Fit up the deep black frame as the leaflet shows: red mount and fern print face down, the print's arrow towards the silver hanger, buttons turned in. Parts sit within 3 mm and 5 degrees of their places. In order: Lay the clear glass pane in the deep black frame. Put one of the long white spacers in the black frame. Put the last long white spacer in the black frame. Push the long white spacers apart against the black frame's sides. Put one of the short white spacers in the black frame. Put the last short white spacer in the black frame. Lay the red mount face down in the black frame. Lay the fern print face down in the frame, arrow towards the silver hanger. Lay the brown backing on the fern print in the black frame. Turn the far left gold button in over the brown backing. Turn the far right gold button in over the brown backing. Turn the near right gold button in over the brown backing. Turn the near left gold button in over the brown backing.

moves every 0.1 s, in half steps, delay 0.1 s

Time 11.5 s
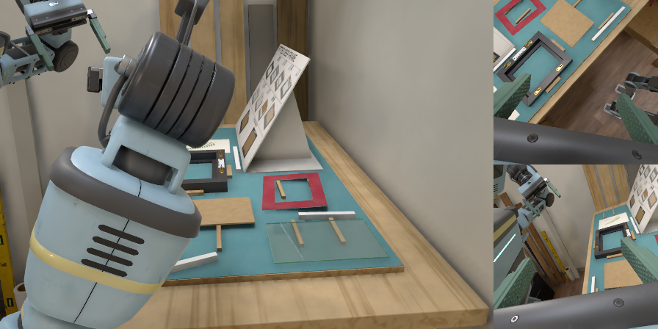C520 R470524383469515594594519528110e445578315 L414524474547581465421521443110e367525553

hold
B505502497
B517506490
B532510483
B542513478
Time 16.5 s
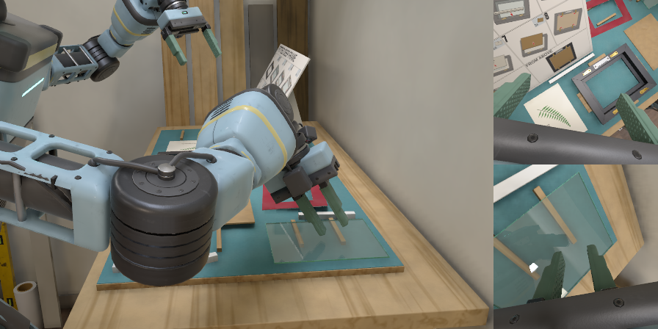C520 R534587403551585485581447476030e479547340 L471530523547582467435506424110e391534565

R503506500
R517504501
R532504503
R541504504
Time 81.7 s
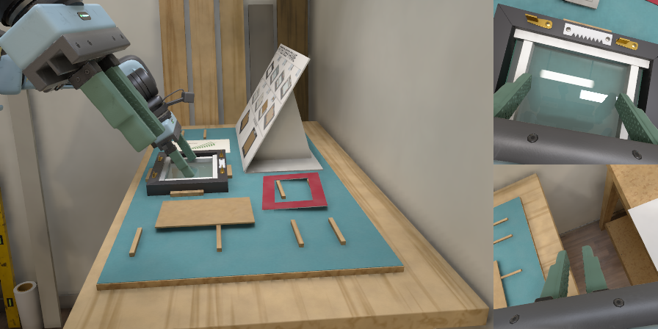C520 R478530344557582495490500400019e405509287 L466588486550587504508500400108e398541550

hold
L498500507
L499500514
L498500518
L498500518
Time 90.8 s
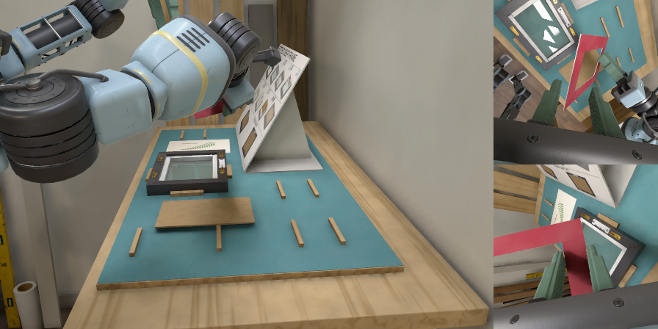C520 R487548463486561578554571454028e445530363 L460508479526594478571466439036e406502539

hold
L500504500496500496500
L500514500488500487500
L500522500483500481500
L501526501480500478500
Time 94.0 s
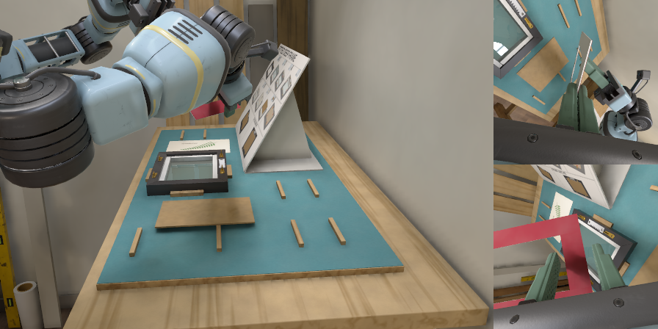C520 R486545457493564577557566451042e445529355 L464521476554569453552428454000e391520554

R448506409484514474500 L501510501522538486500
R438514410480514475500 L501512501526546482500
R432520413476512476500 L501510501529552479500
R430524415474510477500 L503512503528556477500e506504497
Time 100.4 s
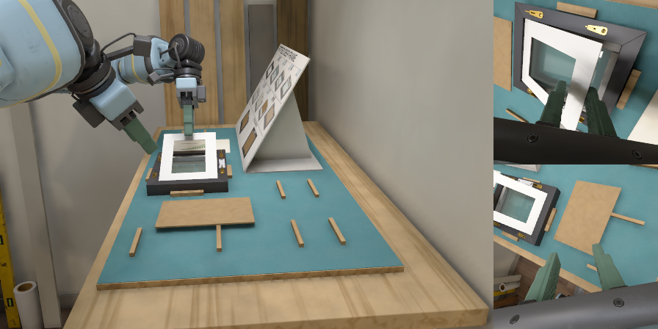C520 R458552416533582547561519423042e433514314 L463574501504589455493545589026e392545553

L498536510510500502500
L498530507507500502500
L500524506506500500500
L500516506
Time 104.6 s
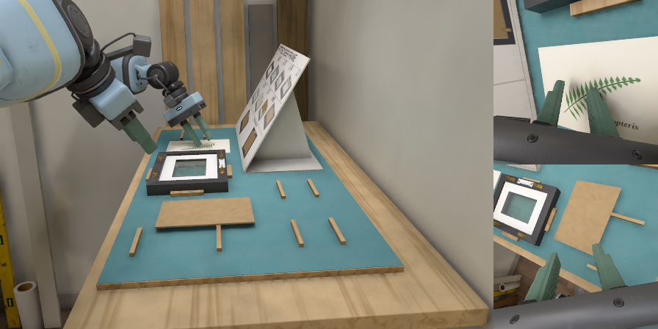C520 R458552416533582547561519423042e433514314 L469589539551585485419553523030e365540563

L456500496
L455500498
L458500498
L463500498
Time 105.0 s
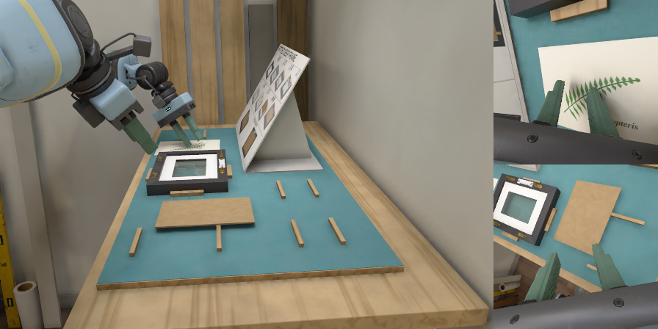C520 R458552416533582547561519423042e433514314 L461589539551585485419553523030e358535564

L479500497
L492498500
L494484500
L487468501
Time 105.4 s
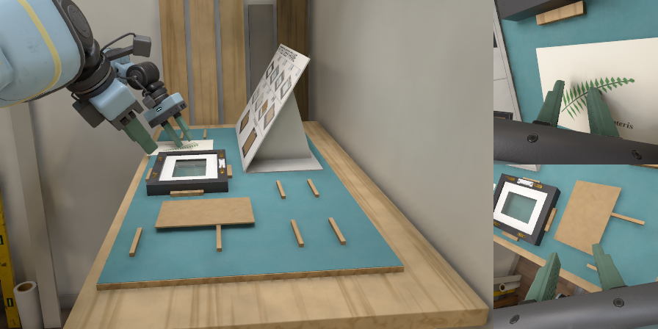C520 R458552416533582547561519423042e433514314 L456589538551585485419553523030e353531564

L465470499499500493500
L441482500496500487500e427446493
L421492499494500484500e410432484
L414492500494500481500
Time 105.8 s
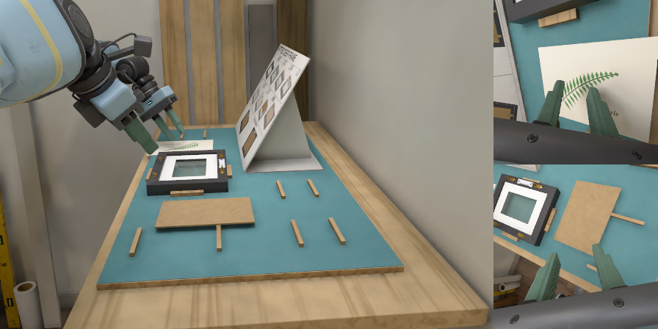C520 R458552416533582547561519423042e433514314 L449584538555582484421557523030e344523564

L415494498495500483500
L425492497497500484500
L442496498496502487500
L460498501496502493500
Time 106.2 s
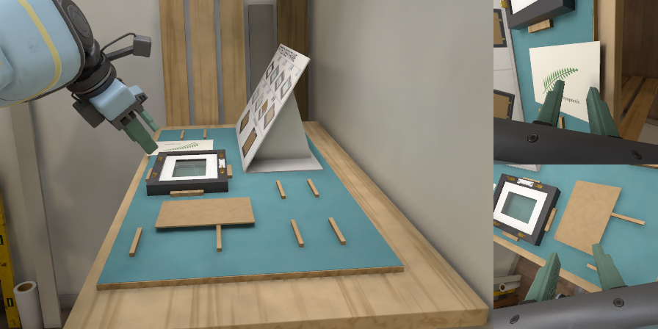C520 R458552416533582547561519423042e433514314 L431582538565574482429568520030e326509557

L482500500497500497500
hold
hold
L500500500
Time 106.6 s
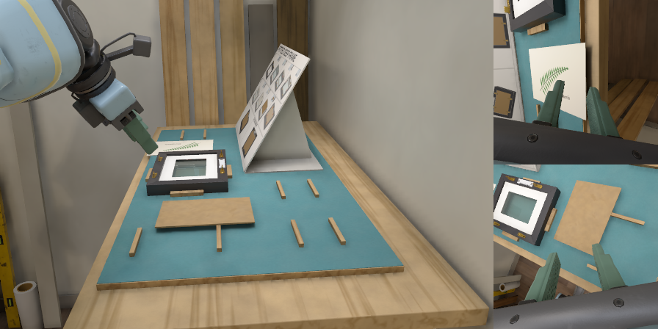C520 R458552416533582547561519423042e433514314 L426582538568571480432571519030e320507555

L500502500
L510516499
L520532498500502500500
L521536497
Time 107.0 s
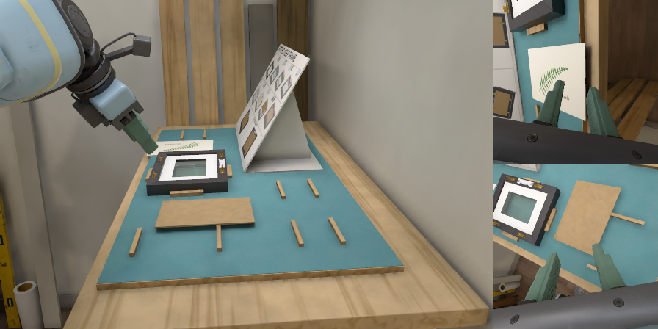C520 R458552416533582547561519423042e433514314 L426583538568571480432571520030e321507555

L517530498
L510524499
L506520500
L501514501
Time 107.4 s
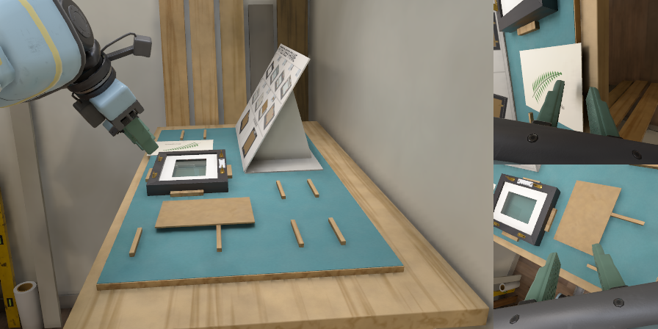C520 R458552416533582547561519423042e433514314 L430590538568571479432571520030e328510558

hold
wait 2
L501500501
L507500502
L513500502
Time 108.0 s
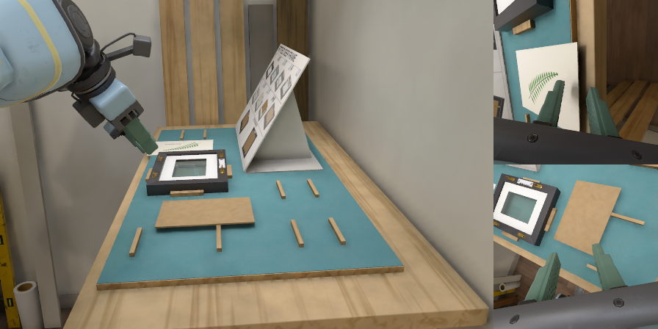C520 R458552416533582547561519423042e433514314 L430591538568571479432571520030e329511559

L514500501
L514500501
L511498501500500497500
L508496500500500494500
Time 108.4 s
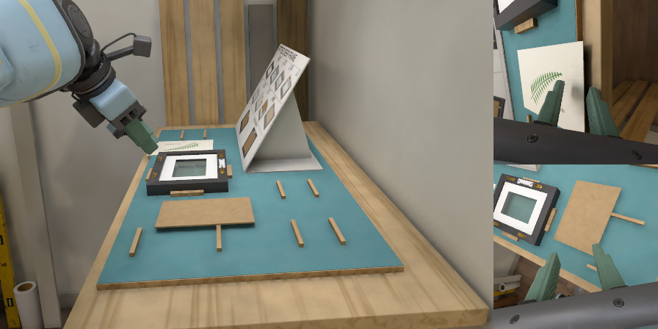C520 R458552416533582547561519423042e433514314 L433591538567571479432570520030e330512560

L506492500498500491500
L506486500495500488500e487506498
L507480502492500485500
L510474502492500485500
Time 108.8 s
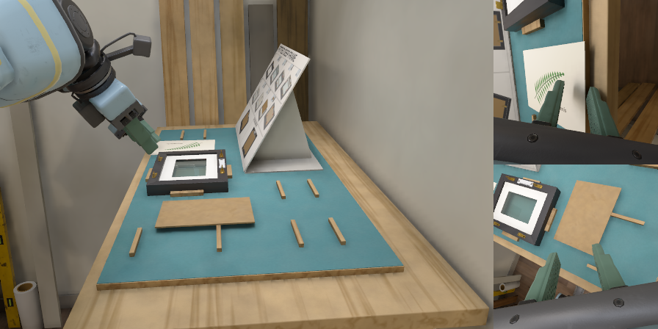C520 R458552416533582547561519423042e433514314 L434590538571567478436574519030e329513560

L507472502489498491500
L506466500488498495500
L508456500489498499500
L513450502490498501495
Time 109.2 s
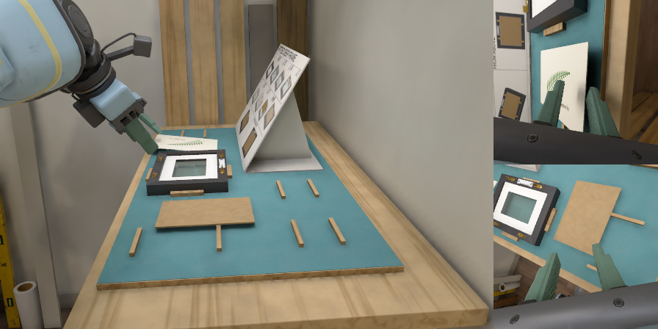C520 R458552416533582547561519423042e433514314 L436583538576560474441580512030e325517559

L518448502487496501500
L521448503487494501500
L525450504491490502500
L530452503497486505495
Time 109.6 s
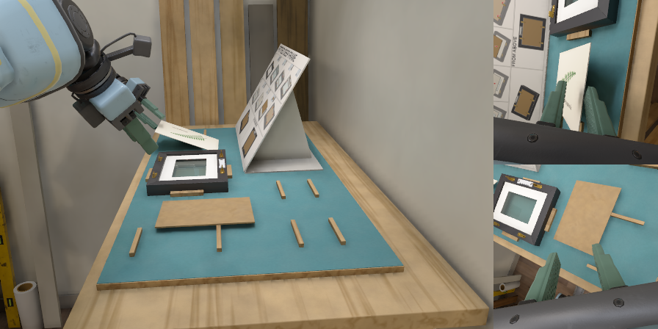C520 R458552416533582547561519423042e433514314 L439572539576558471441580504025e323517558

L535456503502486514500
L540460502506486524496
L541462504508484530500
L542464505510484529500
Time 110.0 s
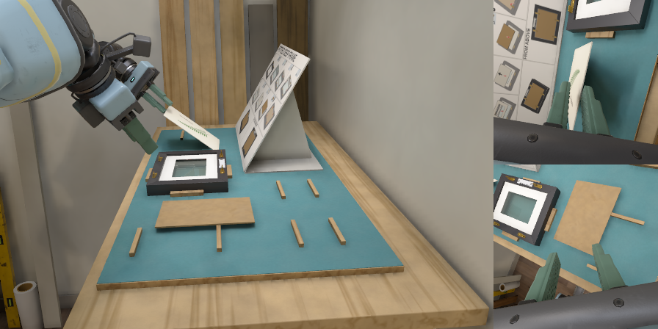C520 R458552416533582547561519423042e433514314 L446563539572566479432574498016e331512560

L544468504511486528500
L545472505511488528500
L546474507511488528500
L549476507514490528500e647596487
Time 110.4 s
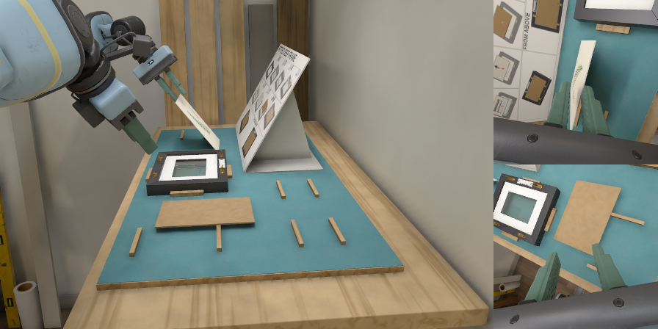C520 R458552416533582547561519423042e433514314 L455556540558581491419558495016e350525564

L552480504513494529500e645558472
L551482500510496529500e634524463
L537494499506498527500
L518506500503500521496
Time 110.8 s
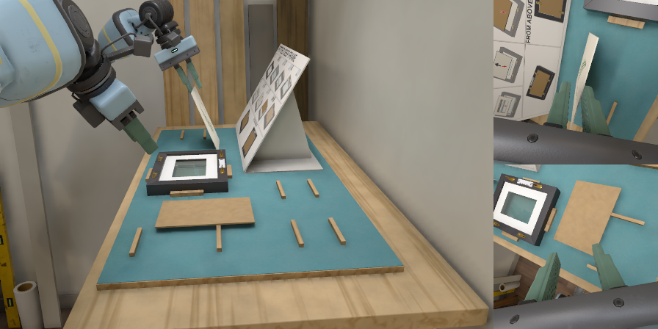C520 R458552416533582547561519423042e433514314 L466551541540592501409540494016e379539559

L506512500501500516500
L499514501501500510500
L496510501501500507500
L494506500500500506500e499492501
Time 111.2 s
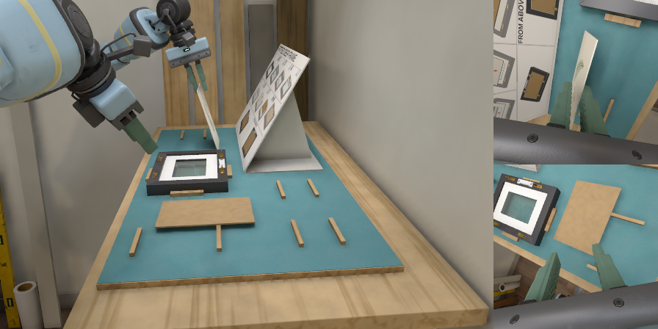C520 R458552416533582547561519423042e433514314 L468553541528596502404528494012e388540556

hold
hold
hold
L500500500500500500488
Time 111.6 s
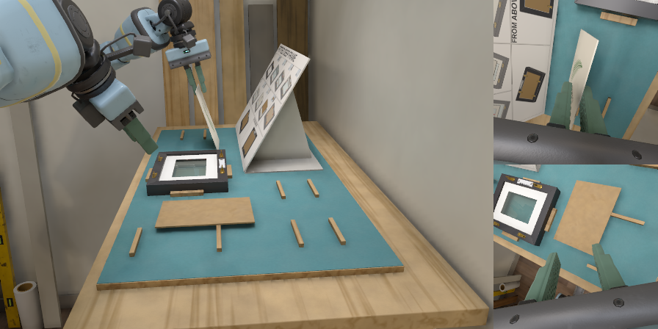C520 R458552416533582547561519423042e433514314 L468554541526597502404526494012e388538556

hold
hold
hold
hold
hold
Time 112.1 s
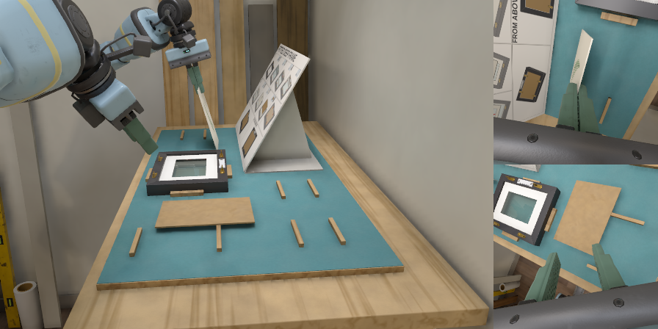C520 R458552416533582547561519423042e433514314 L468554541526597502404526494000e388538556

L496476487497496500500e501482501
L495452470493490498500e504464502
L489438448480472496500e506464500
L487440431469456495500e503468500
L487452423465448499500e504474499
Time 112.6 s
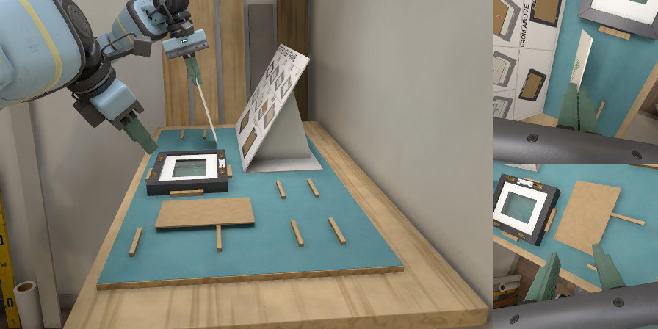C520 R458552416533582547561519423042e433514314 L466546535527596498405527483000e388533556

L489466421462446502500
L493480423460448509500
L498486426460450515500
L501494429459450520500
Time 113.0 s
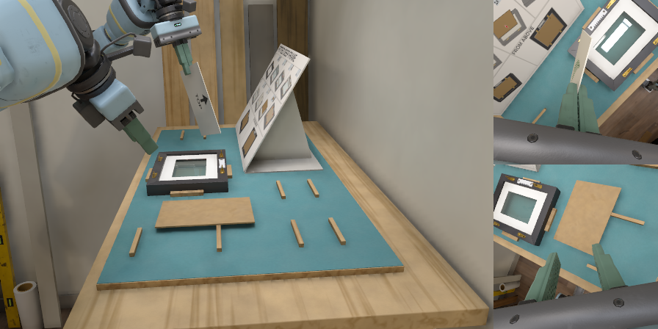C520 R458552416533582547561519423042e433514314 L464538518529594482419514443000e390530555

L504500432462450526500
L508506434466452531500
L511510437468454537500
L515516441472456541500
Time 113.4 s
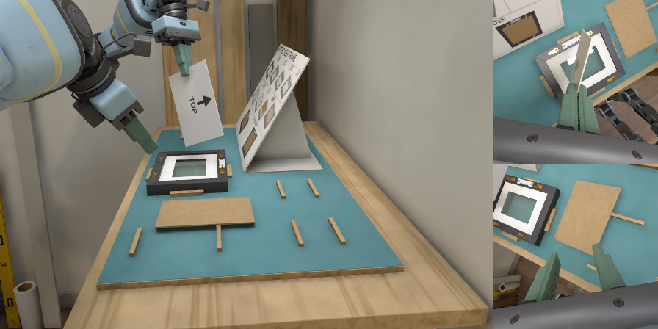C520 R458552416533582547561519423042e433514314 L464537504521591465446481418000e396532552

L514520444478458544500
L513522448483462544500
L511524455488466543500
L507522466493472534500
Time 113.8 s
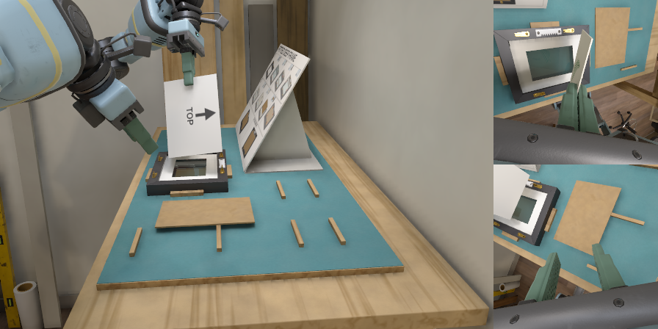C520 R458552416533582547561519423042e433514314 L467541491504588453483454413000e405533545

L504518478497482524500
L501508489498492513500
hold
L499500501500498500500
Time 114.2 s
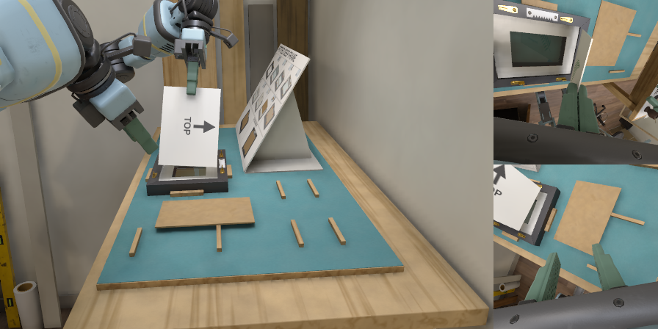C520 R458552416533582547561519423042e433514314 L468545486494586450505450414000e409535542

hold
hold
L499504499
L495508497500498500500
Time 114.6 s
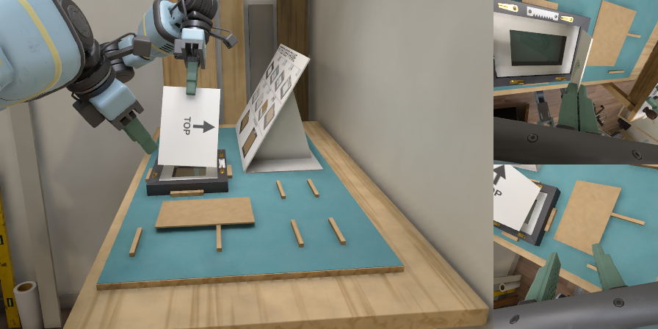C520 R458552416533582547561519423042e433514314 L468545486494586450506450414000e409535542

L496518498
L499526499
L503526497
L503520497
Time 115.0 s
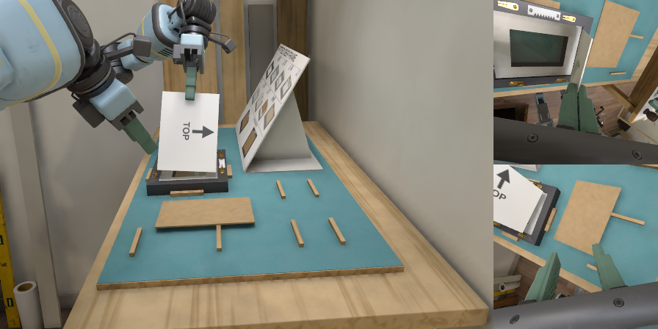C520 R458552416533582547561519423042e433514314 L467548486495586450507450414000e408536543

L504512496500498497500
L503506495
L499502496500498494500
L495504494500496492500
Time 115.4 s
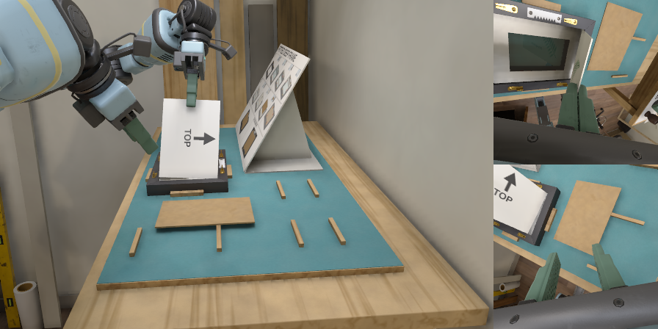C520 R458552416533582547561519423042e433514314 L468551485496586450507450414000e407538543

L492504497500494492500
L492504497500494492500
L495504494
L496502493500498494510
